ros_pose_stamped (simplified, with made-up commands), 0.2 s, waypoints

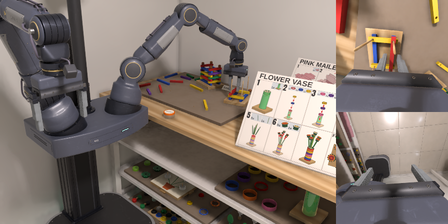R 428 -317 1089, 0 0 -100, 0 -100 0, 110. L 283 679 898, 0 0 -100, -96 -27 0, 28. Base. Camera 1147 -650 1426, -65 65 -39, 70 71 0
right_pose: {position: {x: 0.4279, y: -0.3172, z: 1.0888}, orientation: {x: 1.000, y: 0.000, z: -0.001, w: 0.001}}
right_gripper: {position: 0.1100}
left_pose: {position: {x: 0.2832, y: 0.6794, z: 0.8976}, orientation: {x: 0.795, y: -0.606, z: 0.001, w: 0.002}}
left_gripper: {position: 0.0283}
base: {forward: 0.0000, left: 0.0000, turn_left: 0.000}

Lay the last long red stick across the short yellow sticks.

right_pose: {position: {x: 0.4276, y: -0.3175, z: 1.0889}, orientation: {x: 1.000, y: 0.000, z: -0.001, w: 0.000}}
left_pose: {position: {x: 0.2772, y: 0.6772, z: 0.9315}, orientation: {x: 0.801, y: -0.599, z: -0.002, w: -0.001}}
